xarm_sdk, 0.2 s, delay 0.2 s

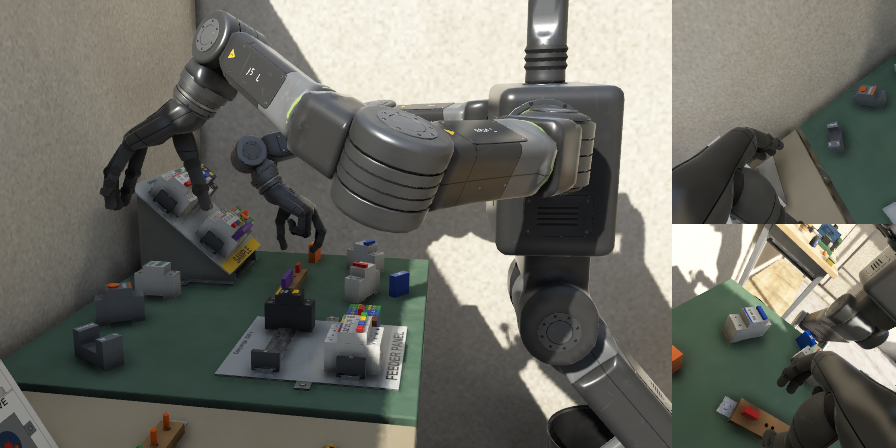R 459 -242 83, -1 1 -100, -100 4 1, 52, tips 15 13 124, 24 80 126, 6 80 125, -10 40 66, -21 39 59. L 524 295 284, 0 0 -100, -100 0 0, 96, tips 15 12 123, 21 -106 124, 4 -106 125, -13 -107 122, -28 -104 102. Base. Camera 160 1099 458, 16 -96 -23, -99 -16 1
right.set_servo_cartesian([459.2, -242.2, 82.5, 179.6, 0.4, -92.2])
right.set_gripper_position(457)
right.move_thumb(15.1, 13.4, 124.4)
right.move_index(24.0, 80.2, 125.7)
right.move_middle(6.2, 79.8, 124.9)
right.move_ring(-9.7, 40.2, 66.1)
right.move_little(-21.4, 39.2, 59.1)
left.set_servo_cartesian([524.0, 294.7, 284.2, 179.9, 0.0, -90.0])
left.set_gripper_position(850)
left.move_thumb(15.1, 12.0, 123.1)
left.move_index(21.1, -105.7, 124.2)
left.move_middle(4.0, -106.2, 125.3)
left.move_ring(-12.5, -106.9, 121.5)
left.move_little(-28.1, -104.4, 102.2)
base.move(0.0, 0.0, 0.0)

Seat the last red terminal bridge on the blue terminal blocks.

right.set_servo_cartesian([462.0, -257.6, 57.3, 180.0, -0.2, -92.2])
right.set_gripper_position(460)
right.move_thumb(15.0, 13.5, 124.4)
right.move_index(24.0, 80.4, 125.7)
right.move_middle(6.1, 79.9, 124.9)
right.move_ring(-9.8, 40.1, 65.4)
right.move_little(-20.8, 39.3, 58.3)
left.set_servo_cartesian([524.1, 295.1, 283.7, 179.8, 0.0, -90.0])
